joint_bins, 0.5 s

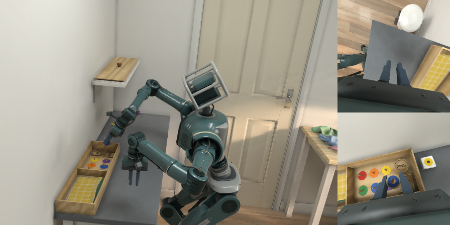R joints 115 20 -113 99 -105 69 88, 553 -59 895, 57 -5 -82, -8 -100 0, 31. L joints 103 78 -85 115 -80 105 -51, 369 366 914, 0 1 -100, 100 1 0, 17. Torso joints 246. Base. Camera 314 1636 1752, -5 -93 -36, -100 2 9

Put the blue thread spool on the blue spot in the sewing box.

117 85 137 94 131 136 136 0 128 128 128 128 128 128 128 39 128 128 128 128
